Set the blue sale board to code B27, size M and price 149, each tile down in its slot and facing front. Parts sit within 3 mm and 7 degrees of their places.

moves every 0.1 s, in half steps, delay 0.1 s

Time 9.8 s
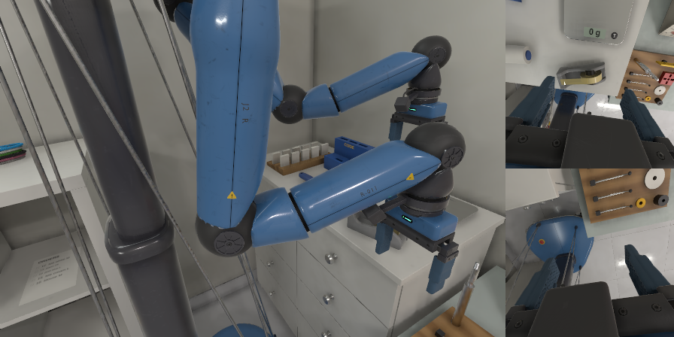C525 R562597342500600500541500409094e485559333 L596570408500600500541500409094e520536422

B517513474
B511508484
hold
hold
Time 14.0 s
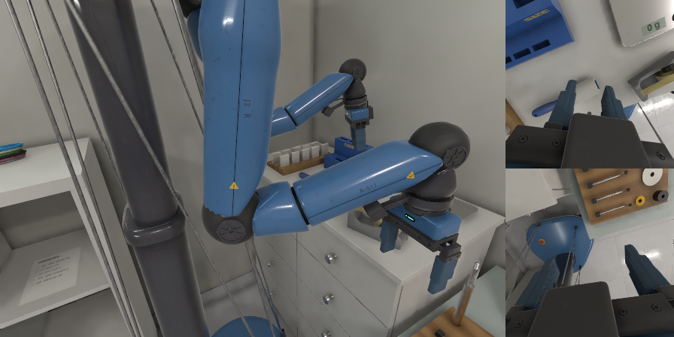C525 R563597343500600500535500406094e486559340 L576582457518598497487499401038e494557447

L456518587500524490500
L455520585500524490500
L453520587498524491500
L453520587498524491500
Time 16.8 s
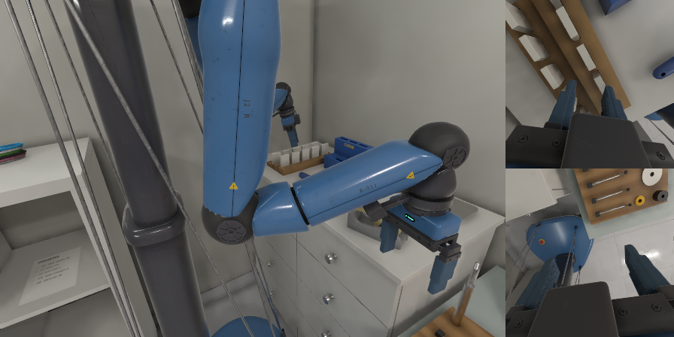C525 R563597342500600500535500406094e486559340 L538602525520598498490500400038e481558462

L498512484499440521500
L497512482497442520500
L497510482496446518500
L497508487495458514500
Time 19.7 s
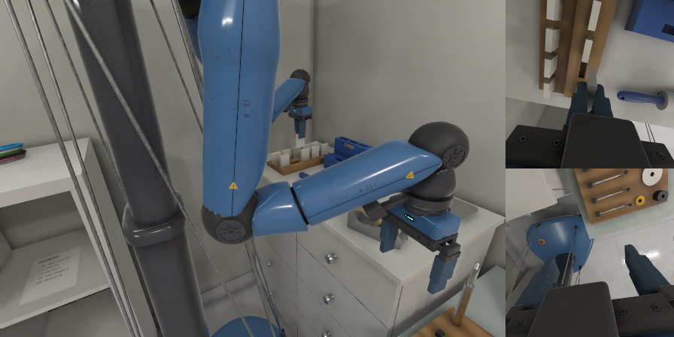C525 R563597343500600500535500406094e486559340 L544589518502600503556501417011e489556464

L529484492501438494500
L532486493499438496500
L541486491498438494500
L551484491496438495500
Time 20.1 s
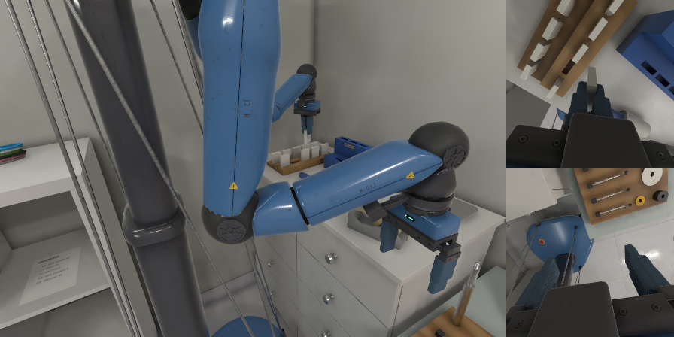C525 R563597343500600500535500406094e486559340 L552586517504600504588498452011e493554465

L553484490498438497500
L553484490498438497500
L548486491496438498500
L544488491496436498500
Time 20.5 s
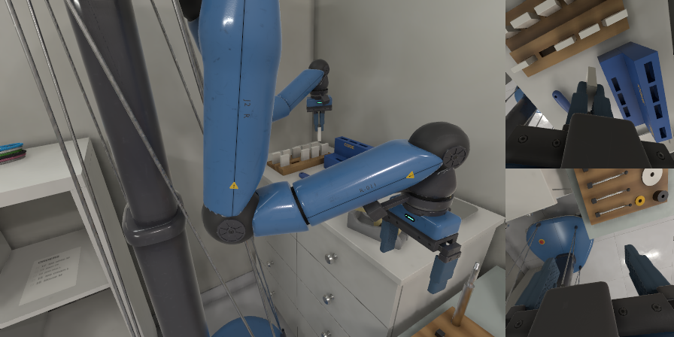C525 R563597343500600500535500406094e486559340 L562583515504600503600496491011e499552467

L541488494496436501500
L543488497496440501500
L560488502497454502500
L578488506495472504500
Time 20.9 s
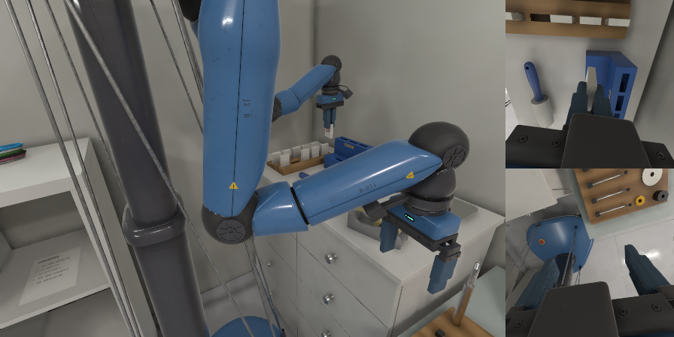C525 R563597343500600500535500406094e486559340 L574581514502600501592498540011e510545470

L577492514497486502500
L564502521
L538514516
L515520509
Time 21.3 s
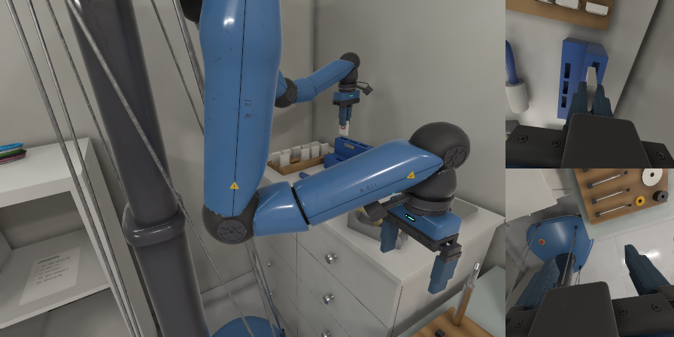C525 R564597343500600500535500406094e486559340 L588581517500600500589500546011e521535475

L500514503
hold
hold
hold
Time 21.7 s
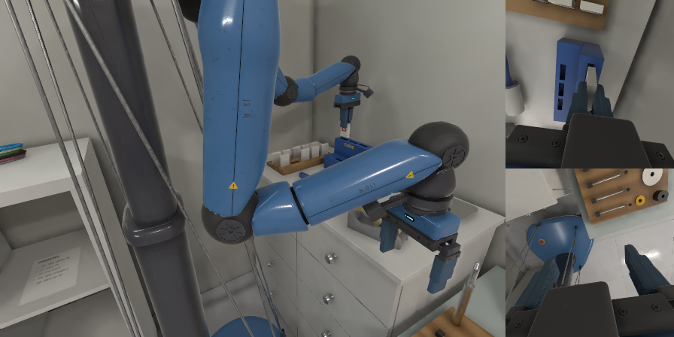C525 R563597343500600500535500406094e486559340 L588583517501600500589500546011e521536475

hold
L500504500
L498508501
L497510500
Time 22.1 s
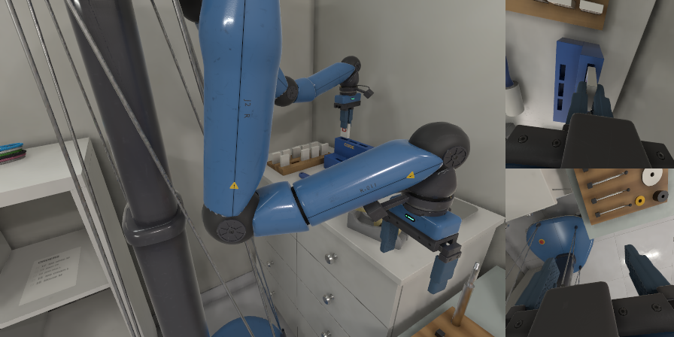C525 R564597343500600500535500406094e486559340 L588584518500600500589500546011e521536475

L497510500
L499510498
L500510500
L500510500
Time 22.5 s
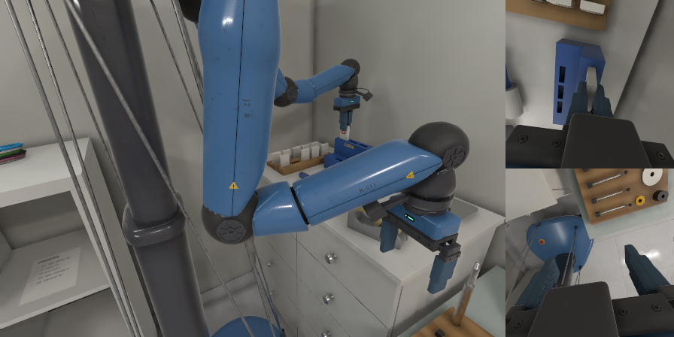C525 R563597343500600500535500406094e486559340 L588586518500600500589500546011e520536475

L500510500
L500510500
L500510500
L500508500
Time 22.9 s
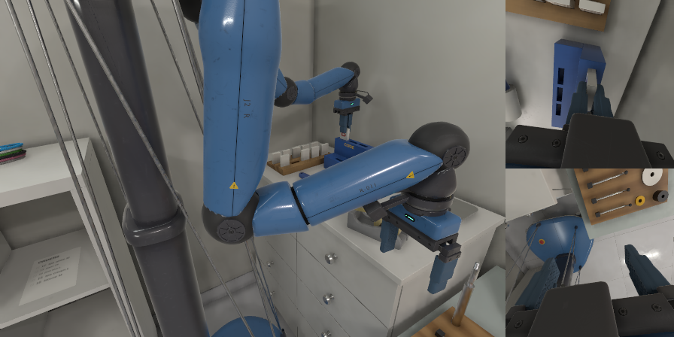C525 R563597343500600500535500406094e486559340 L588589518500600500589500546011e520536475

L500506500
hold
hold
L497500500500500500514
hold
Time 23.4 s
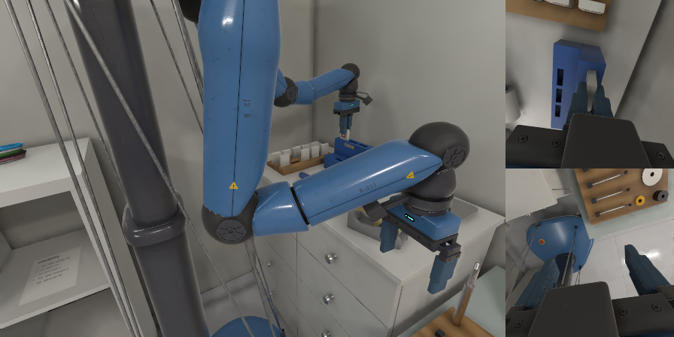C525 R563597343500600500535500406094e486559340 L588590518501600500589499546011e520536475

L500500500
hold
hold
hold
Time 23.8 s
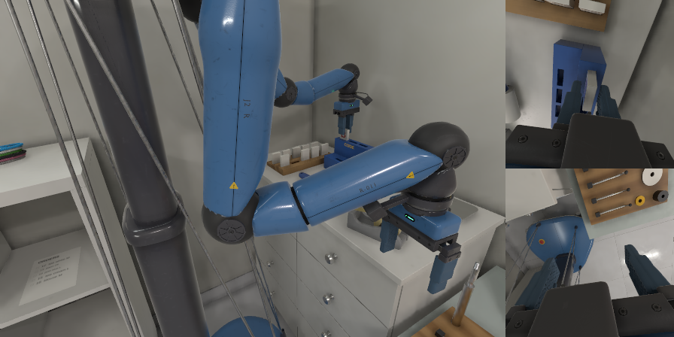C525 R563597343500600500535500406094e486559340 L588590518500600500589500546025e520536475

L500490500
L500474500
L492462506500504500500
L477458513500510500500
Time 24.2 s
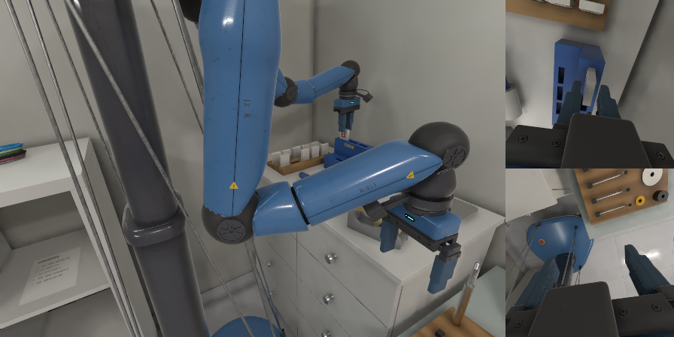C525 R563597343500600500535500406094e486559340 L587585518501600500590499544025e520536475

L469470516500524500513
L473492514500544500500
L477508513498558501500
L474518515500562503500
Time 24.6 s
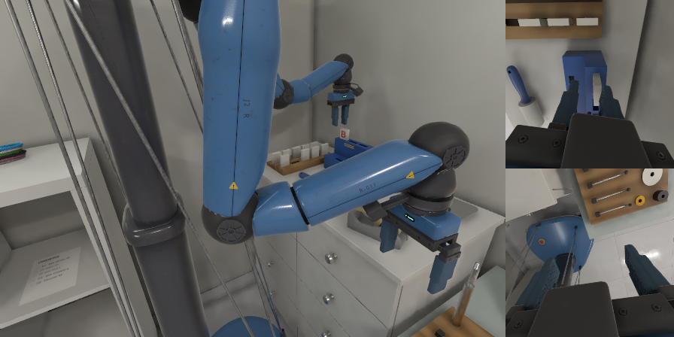C525 R563597343500600500535500406094e486559340 L581582521501600500599499515038e517538477

L469522516501564502500
L465524517500564500500
L462526519500562500500
L463530518501562502500
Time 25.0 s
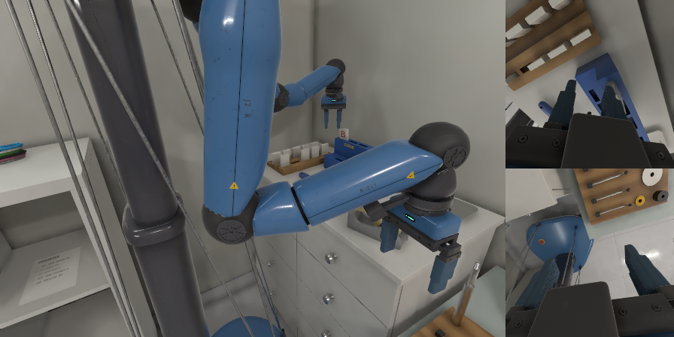C525 R563597342500600500535500406094e486559340 L574587525501600500594499467038e512541477

L471524518501564502500
L475520514500564500500
L479518512500562500500
L480516510500562500500
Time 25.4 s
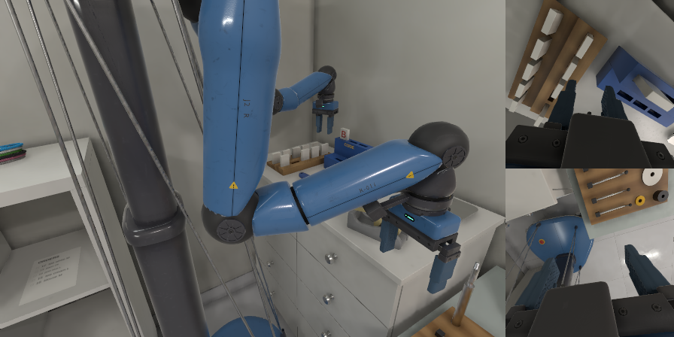C525 R563597343500600500535500406094e486559340 L568592529500600500568499427038e508544477

L480518510501552502500
L476524511501532502500
L474532512500516500500
L477540513
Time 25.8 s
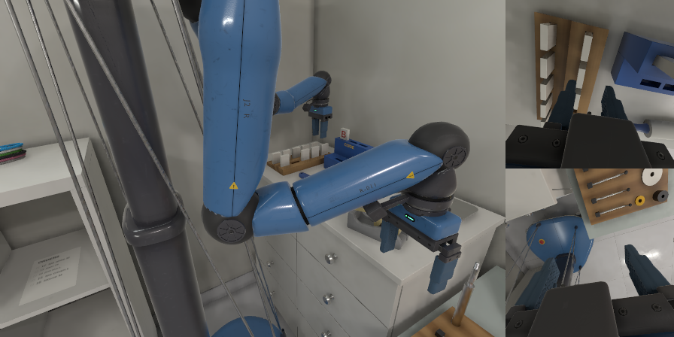C525 R563597343500600500535500406094e486559340 L563598531500600500546500411038e505545477

L483542511
L489536506
L496524501
L500510500
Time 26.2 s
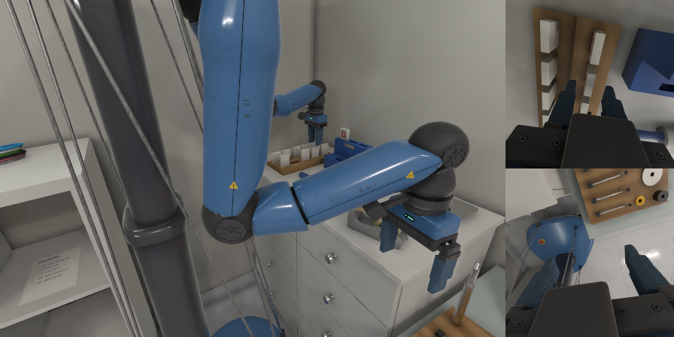C525 R563597343500600500535500406094e486559340 L561606533500600500545500411038e503546477

L500502500
hold
hold
L500512500
L500526500
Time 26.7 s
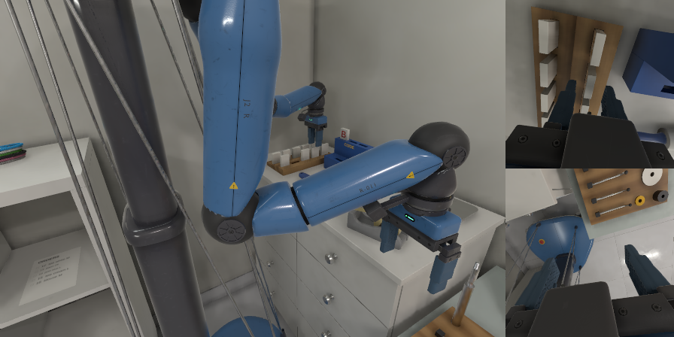C525 R563597343500600500535500406094e486559340 L561606533500600500545500411038e503546477

L500532500
L500528500500500500462
L500516500
hold
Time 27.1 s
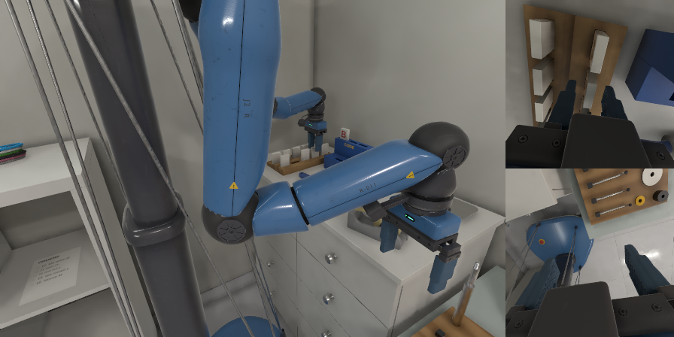C525 R563597343500600500535500406094e486559340 L561612533500600500546500411038e504546477

hold
hold
hold
L500496500
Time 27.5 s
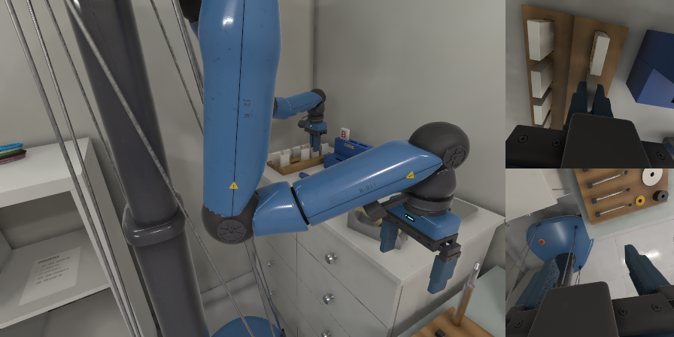C525 R563597343500600500535500406094e486559340 L561613533500600500546500411011e504546477

L500484500
L500466497
L507442487
L516428475500496500500
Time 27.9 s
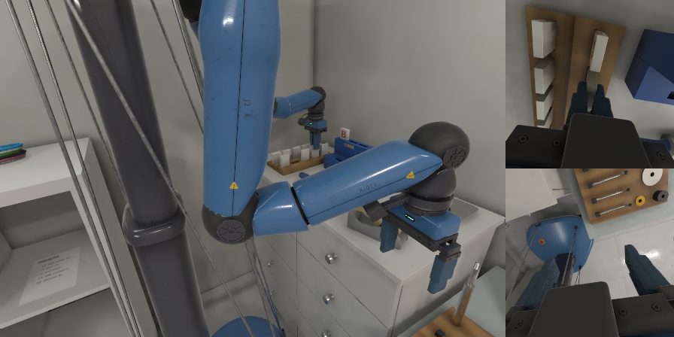C525 R563597343500600500535500406094e486559340 L561609533500600500546500411011e503546477

L518442471500474500500
L518464471498452501500
L521474471498442501500
L522476470500438500500
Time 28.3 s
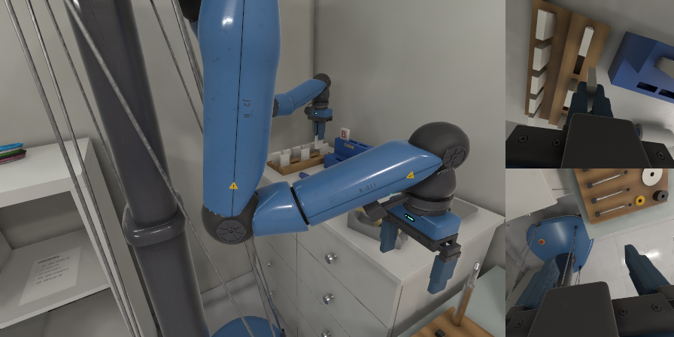C525 R563597342500600500535500406094e486559340 L565596526500600500566500425011e505546474

L525474463500436500500
L527472459499436498500
L530470457499436498500
L530472457500438500500
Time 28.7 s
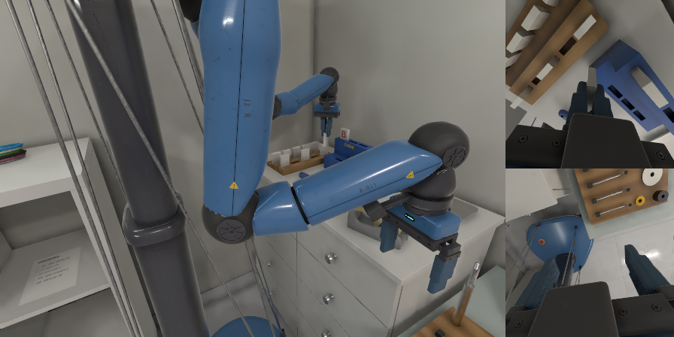C525 R563597343500600500535500406094e486559340 L570591519500600500591500459011e507546472

L528474461500438500500
L526476468500436500500
L524478472500436500500
L526480475499438498500
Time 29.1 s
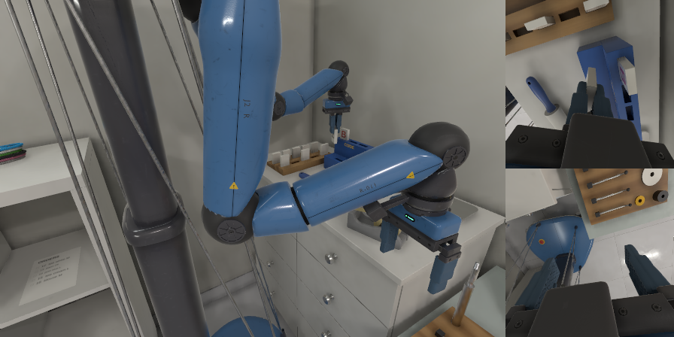C525 R563597343500600500535500406094e486559340 L577585510500600500599500513011e511545469

L538476473499450498500
L550474474500466500500
L561484491500482500500
L560498512
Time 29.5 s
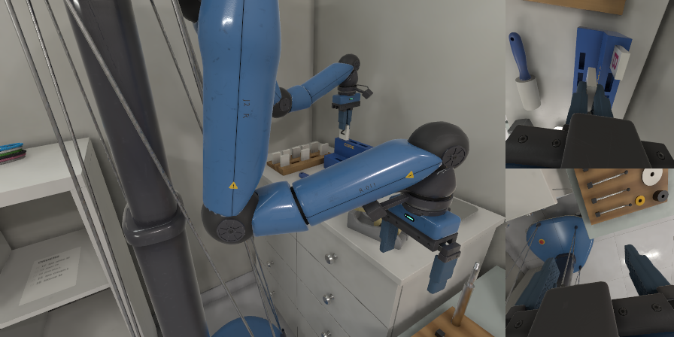C525 R563597343500600500535500406094e486559340 L586580504500600500590500544011e519540469

L539512515
L515522509
L502516503
hold
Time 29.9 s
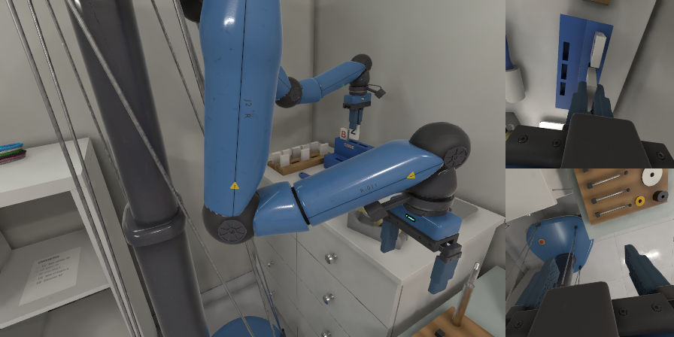C525 R564597343500600500535500406094e486559340 L594583506500600500589500545011e523536470

hold
hold
hold
L500504503
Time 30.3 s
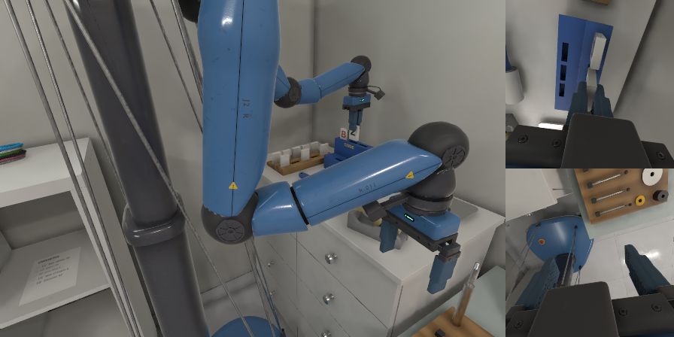C525 R563597343500600500535500406094e486559340 L593583506500600500589500545011e523536470

L498508501
L498508501
L500508500
L500510500
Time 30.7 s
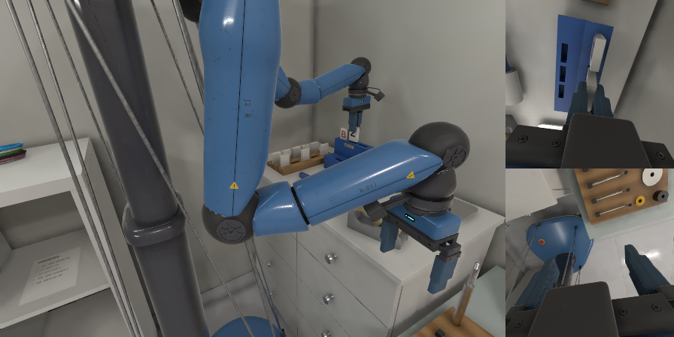C525 R563597343500600500535500406094e486559340 L593585507500600500589500545011e523536470

L499510498
L499510498
L500510500
L500510500
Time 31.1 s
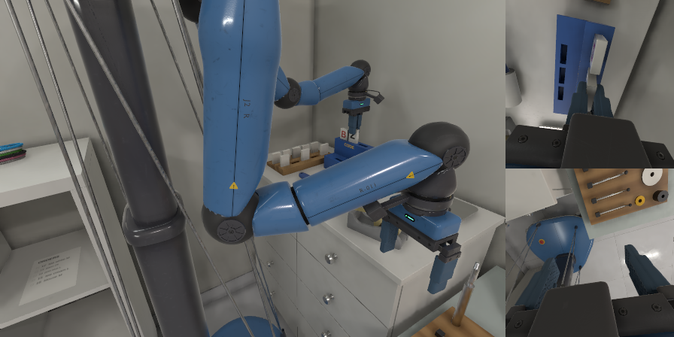C525 R563597343500600500535500406094e486559340 L593587507500600500589500545011e523537470

L500510500
L500510500
L500506500
hold
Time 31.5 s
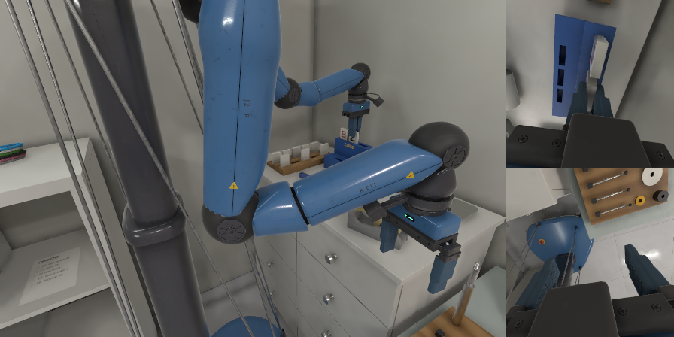C525 R563597343500600500535500406094e486559340 L593590507500600500589500545011e522537470

hold
L500500500500500500514
hold
hold
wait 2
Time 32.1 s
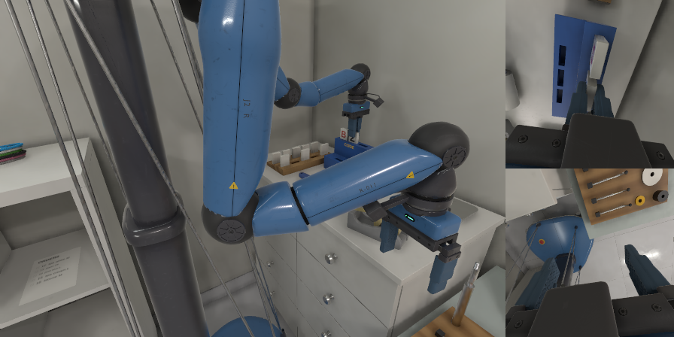C525 R563597343500600500535500406094e486559340 L593590507500600500589500545019e523537470

hold
L500490500
L500474500
L493458511
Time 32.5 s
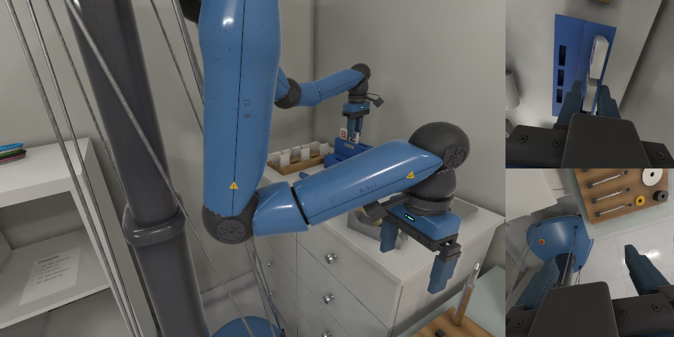C525 R563597343500600500535500406094e486559340 L594589507500600500589500545025e523537470

L480448530500502500500
L475458540501516502513
L477482536504542502500
L475504537507558502500
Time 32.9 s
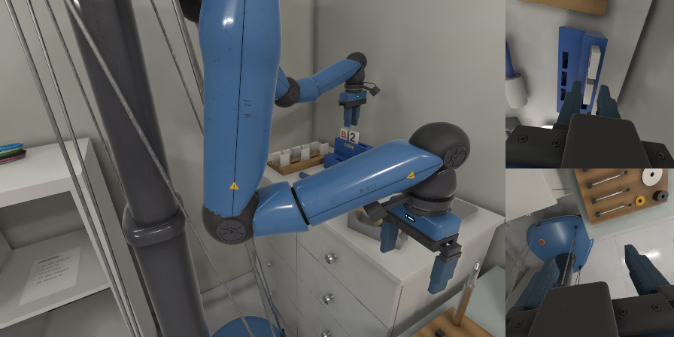C525 R563597343500600500535500406094e486559340 L590579513500600501593500536025e521536473

L468514550510562503500
L462516562508564501500
L460518569508564501500
L458520570509564498500
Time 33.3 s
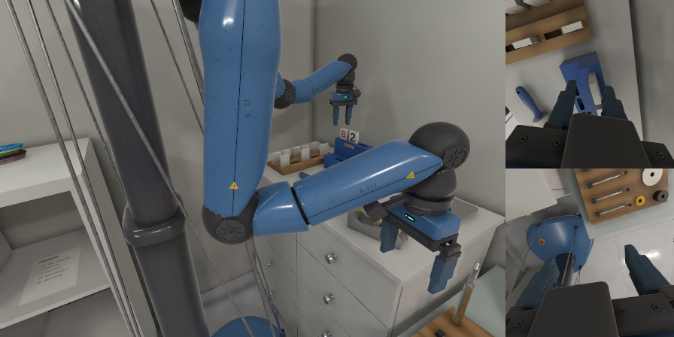C525 R564597342500600500535500406094e486559340 L583582525501600507599500489038e516538477

L459520567509564498500
L462518565508564497500
L465516560508564497500
L471516550506562495500
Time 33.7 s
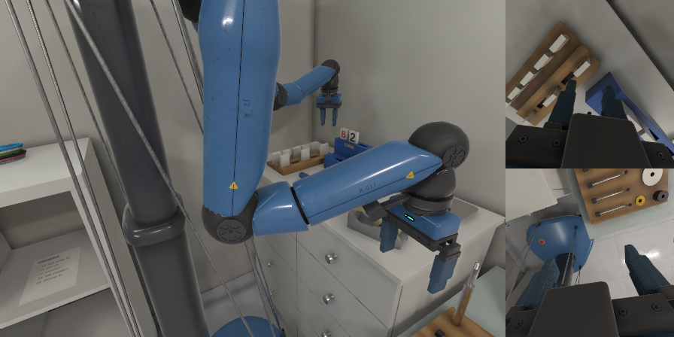C525 R563597343500600500535500406094e486559340 L575586538507599510586499448038e511540480

L478514537506562495500
L482514532506554495500
L482516532504538495500
L480524530502522496500
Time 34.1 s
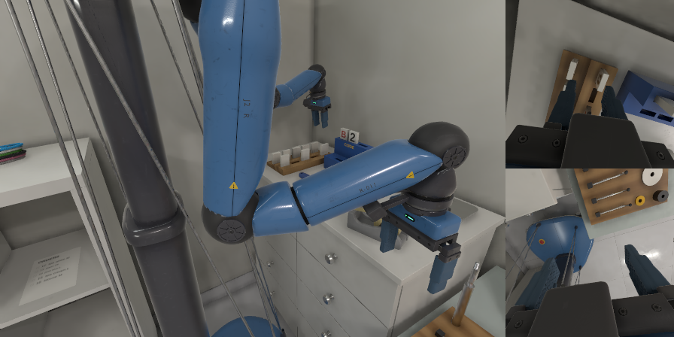C525 R563597343500600500535500406094e486559340 L570589548515598510554500416038e506541484

L482534529
L486542524
L491546515
L495546506
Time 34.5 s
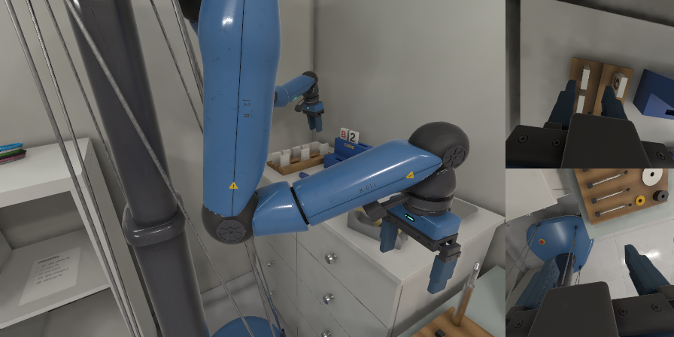C525 R563597343500600500535500406094e486559340 L566598554518598509546500411038e504540487

L498540501
L499526498
L499510498
hold
